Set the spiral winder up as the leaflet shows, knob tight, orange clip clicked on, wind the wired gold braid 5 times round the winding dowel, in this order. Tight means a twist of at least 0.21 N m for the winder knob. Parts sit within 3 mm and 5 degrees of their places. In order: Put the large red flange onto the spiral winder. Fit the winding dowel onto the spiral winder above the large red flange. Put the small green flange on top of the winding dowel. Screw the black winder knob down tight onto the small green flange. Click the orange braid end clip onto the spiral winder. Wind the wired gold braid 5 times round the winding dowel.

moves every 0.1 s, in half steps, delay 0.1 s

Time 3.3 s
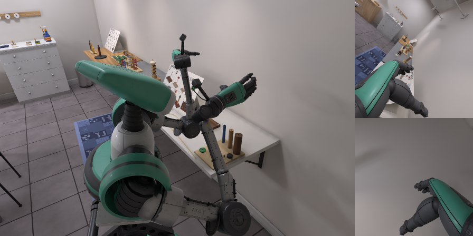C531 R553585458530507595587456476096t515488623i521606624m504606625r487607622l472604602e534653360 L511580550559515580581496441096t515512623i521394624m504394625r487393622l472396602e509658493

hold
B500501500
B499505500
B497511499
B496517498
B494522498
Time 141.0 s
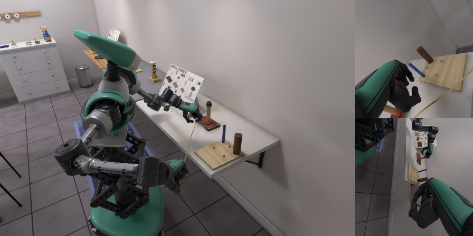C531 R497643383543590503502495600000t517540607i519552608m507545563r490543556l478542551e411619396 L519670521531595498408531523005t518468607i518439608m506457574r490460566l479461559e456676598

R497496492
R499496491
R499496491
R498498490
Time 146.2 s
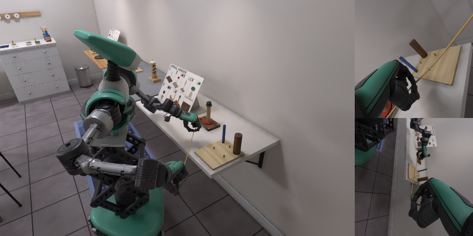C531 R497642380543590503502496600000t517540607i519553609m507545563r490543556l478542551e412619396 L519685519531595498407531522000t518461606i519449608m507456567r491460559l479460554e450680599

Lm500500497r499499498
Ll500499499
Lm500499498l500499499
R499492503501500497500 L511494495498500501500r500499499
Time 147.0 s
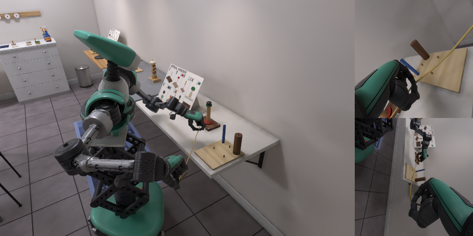C531 R498635384548588503501496600000t517540607i519553609m507545563r490543556l478542551e411619396 L529682519527596496406527521000t518461606i519449608m507455563r490458556l478458551e456676596

R512442560503500491500 L599474519491498511500e546462485
R513442571503500491500 L597476528492498510500e552448501
R515442582503500491500 L595480536492496510500e549446505
R522446592503500491500 L595486546494496512500e540452499
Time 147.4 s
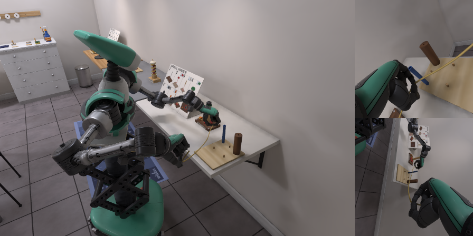C531 R501623398554584504501494600000t517540607i519553609m507545563r490543556l478542551e410619396 L550678525519598492404520518000t518461606i519449608m507455563r490457556l478458551e466666595

R528452600504500492500 L591494551494496512500
R531458605504500492500 L586504557495496511500
R535466610504500492500 L579512565500496510500
R535472614504500495500 L572518572502496510500
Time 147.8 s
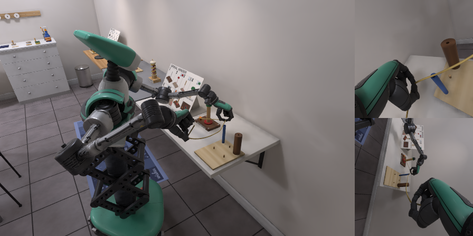C531 R508614420558581505501492600000t517540607i519553609m507545563r490543556l478542551e413619396 L568679536510599490402511515000t518461606i519449608m507455563r490457556l478458551e473658592

R536480619505500497500 L563524578504496509500
R538484618505500497500 L554528585506496508500
R538488615505500497500 L544526591506496508500
R536490611505500497500 L530518596508496509500
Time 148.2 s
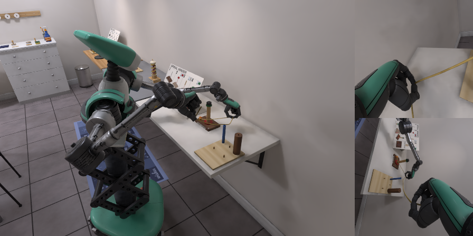C531 R516610444560580507501490599000t517540607i519553609m507545563r490543556l478542551e424617396 L580684553502600493401503512000t518461606i519449608m507455563r490457556l478458551e477651591

R533490604 L516508601511498509500
R532488592503500498500 L500500602511498509500
R530488582503500498500 L486492602512498506500
R526486569504500495500 L469488597512500506500
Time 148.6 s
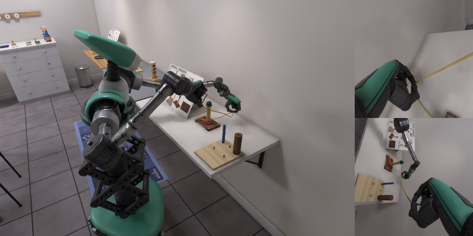C531 R523608464560579509501488599000t517540607i519553609m507545563r490543556l478542551e438616398 L581685575496600501401496511000t518461606i519449608m507455563r490457556l478458551e477647597

R524486556 L455484590513502508500
R520486542e538492513 L441478580515502507500
R517486527501500497500e526490509 L429472569515502504500
R511486512 L418468554515504504500
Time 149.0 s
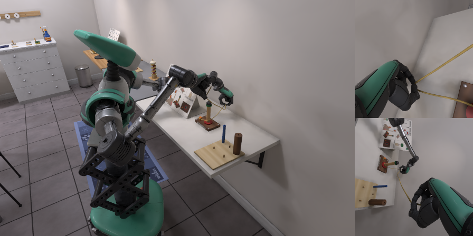C531 R528605474562578510501487599000t517540607i519553609m507545563r490543556l478542551e447615401 L570680592493599511401492512000t518461606i519449608m507455563r490457556l478458551e470650611

R508488497501500497500 L411468540515506504500
R503490486 L407466523513510501500
R496490481501502497500 L405466510510514498500
R487496477 L410478499511516495500
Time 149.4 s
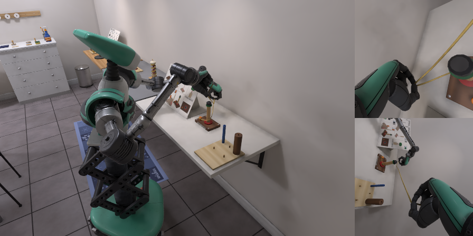C531 R529603472563577510501487599000t517540607i519553609m507545563r490543556l478542551e447614401 L551674599495598521402491518000t518461606i519449608m507455563r490457556l478458551e457654625

R481504476500500500500 L417494489510516493500
R476520473498498504500 L425518479509516489500
R473538468497498507500 L430542468509516484500
R468556461498498511500 L433560459508514480500
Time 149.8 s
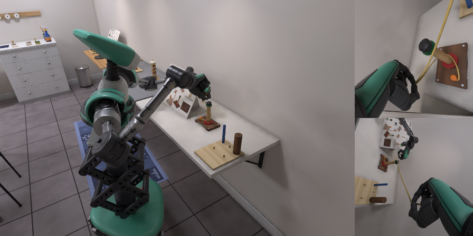C531 R524607466562578509501488599000t517540607i519553609m507545563r490543556l478542551e439615398 L535677596507596528404498529000t518461606i519449608m507455563r490457556l478458551e442657634

R467568452499500513500 L437568454506510477500
R466580441497500514500e427512485 L444568447502506474500
R466590426499498516500e424514489 L452566438499504474500
R468596415497498517500 L465558432497500475500
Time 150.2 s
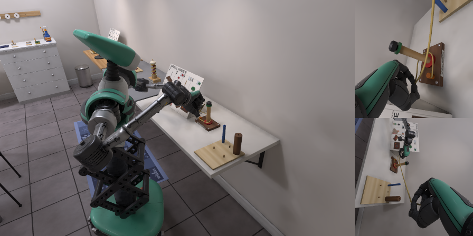C531 R517624454554584509502488599000t517540607i519553609m507545563r490543556l478542551e424618396 L523691586525592529407515534000t518461606i519449608m507455563r490457556l478458551e427662637

R471596408497498517500 L483544429497498478500
R471600406495498518500 L497534432496494481500
R474600406495498518500 L510522437496492483500
R476604412496498519500 L521514442496492483500
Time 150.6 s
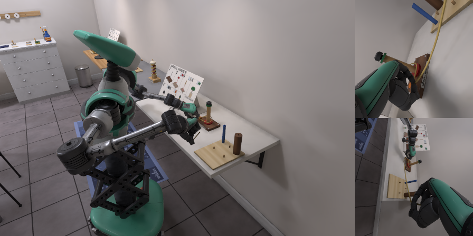C531 R510645435544590508502491600000t517540607i519553609m507545563r490543556l478542551e412618396 L522698571538588528409529530000t518461606i519449608m507455563r490457556l478458551e425673629

R479610420496498519500 L531506447497490485500e527538447
R484618431498498518500 L537502455497490485500e531532450
R486624444497498517500 L541498464496490488500
R489624459496498512500 L539500473496492488500
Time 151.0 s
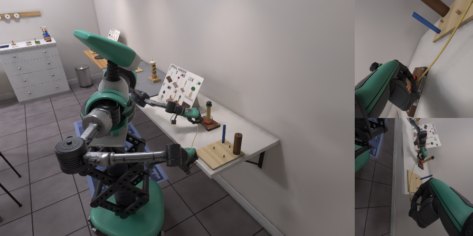C531 R506670420532595508501491600000t517540607i519553609m507545563r490543556l478542551e412618396 L529699561544585528411539522000t518461606i519449608m507455563r490457556l478458551e431680617

R491614472 L538498481498492490500
R491594484 L531500488497494492500
R494572492 L523500494498496494500
R496546498 L513500498499496496500
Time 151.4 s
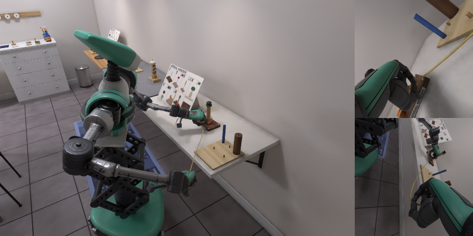C531 R504690416529595507501492600000t517540607i519553609m507545563r490543556l478542551e415619396 L536698558548583529412545517000t518461606i519449608m507455563r490457556l478458551e434683611

R498520501
L501500502499500498500
hold
hold
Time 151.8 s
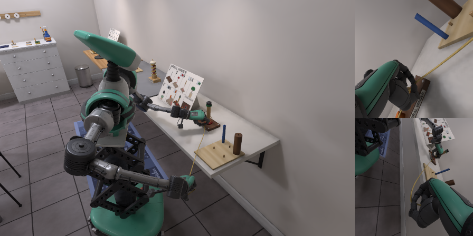C531 R504693416529595507501493600000t517540607i519553609m507545563r490543556l478542551e416619396 L537699558549582529413546516000t518461606i519449608m507455563r490457556l478458551e434683611

hold
hold
R500498500
hold
R501498502
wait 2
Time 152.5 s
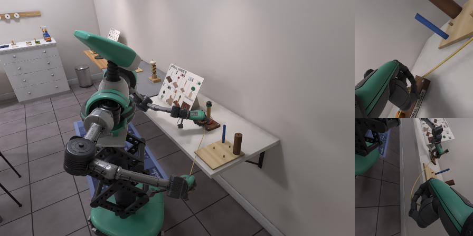C531 R504693416529595507501493600000t517540607i519553609m507545563r490543556l478542551e416619396 L537699558549582529413546517000t518461606i519449608m507455563r490457556l478458551e434683611

Lt500492496
Lt500496497i501503497m500500502r500501502l500501501
Lt499504500i499493499m500500504r500501504l501501503
Lt499509501i498487500m500501509r500502508l501502507
Lt499510501i498487500m499501509l500501505
Lt500508501
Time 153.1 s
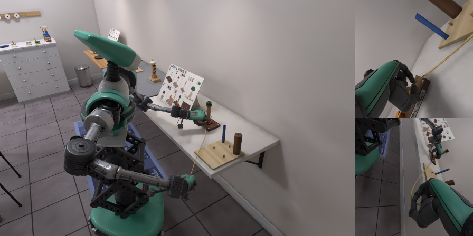C531 R504693416529595507501493600000t517540607i519553609m507545563r490543556l478542551e416619396 L537699558549582529413546517006t517468607i518438608m507457571r490459563l479461557e434683611

Lt500503499r500500502l500500502
Lm500500501r500500502
L499496498
L491486487l500500501
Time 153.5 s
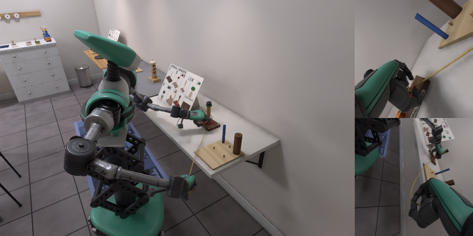C531 R504693416529595507501493600000t517540607i519553609m507545563r490543556l478542551e416619396 L537698558549582529413546517011t518471606i517434607m506457574r490459565l478461559e434683611

L481474472t500498500i500502500
L476468458495502503500t500499500i500501500
R498500497 L476468448491506508500t500496499i500503499m500500499r500500499l501500499
R496500488 L478468437483512514500t500497500i500503500m500500501r500501500l501500501
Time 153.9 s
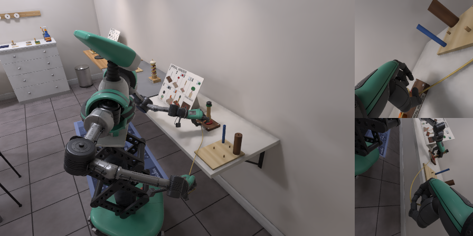C531 R504693416529595507501493600000t517540607i519553609m507545563r490543556l478542551e416619396 L532693550547584525412544517009t518470606i518435607m506457574r490459566l478461559e436684607

R496500476 L480470426476516519500t500499499i500502499m500499500l501500500e527500469
R494500470 L481470420475516520500t500501501i500501501m500500501r500500501l500500501
R493498469 L482472425478516520500t500501500i500501500
R491500470 L484478438480514516500t500497500i500504499m500500498r500499498l500500499
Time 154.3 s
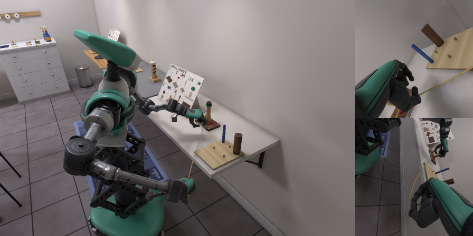C531 R503693411529595507501493600000t517540607i519553609m507545563r490543556l478542551e416619396 L527687534536593506408534520007t518469606i518437608m506457574r490460566l479461560e441685599

R492500471 L488482455484510511500t500499500i500501500m500499500r499500500l500501500
R496500483 L493492476t500497499i500503499m500500499r500500499l500500499
L498498494497502502500t500501501i500499501m500500502r500500501l500500501
R500498500 L500500500m500500501
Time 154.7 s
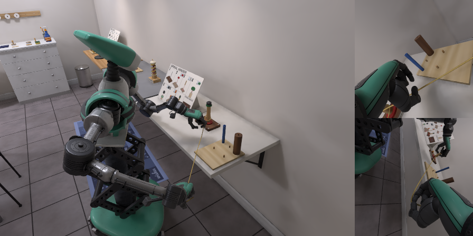C531 R502693407530595507501493600000t517540607i519553609m507545563r490543556l478542551e415619396 L526685527531595498408531522004t518467605i518439607m506457573r490460565l479461559e443685595

Lt500501501r500500501
hold
R499500496
R497500492
